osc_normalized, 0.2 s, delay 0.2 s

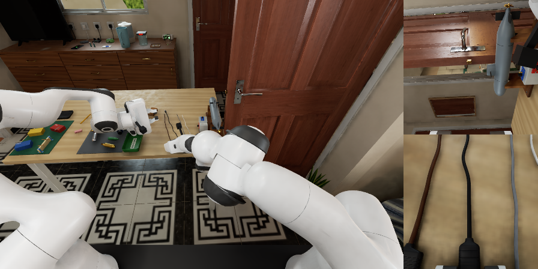R 670 119 16, 71 30 -64, 39 -92 0, 20. L 671 235 204, 29 -96 1, 6 1 -100, 28. Camera -80 0 742, 75 0 -66, 0 -100 0

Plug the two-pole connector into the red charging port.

[-0.006, 0.000, 0.050, 0.000, 0.000, 0.000, 1.00, 0.000, -0.006, -0.007, -0.014, -0.014, 0.000, 0.30]
